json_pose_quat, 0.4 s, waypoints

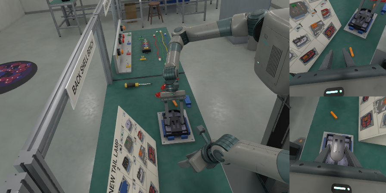R 542 -4 910, 1 57 -82, 100 -2 0, 62. L 549 289 974, 36 -47 -81, -79 -61 0, 40. Base. Camera 671 804 1705, 2 -80 -60, -99 5 -10
{"right": {"position": [0.542, -0.004, 0.910], "rotation": [0.209, -0.682, -0.668, -0.211], "gripper": 0.062}, "left": {"position": [0.549, 0.289, 0.974], "rotation": [0.136, 0.854, -0.418, 0.279], "gripper": 0.040}, "base": [0.000, 0.000, 0.000]}

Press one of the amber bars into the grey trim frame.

{"right": {"position": [0.542, -0.001, 0.925], "rotation": [0.208, -0.685, -0.666, -0.211]}}
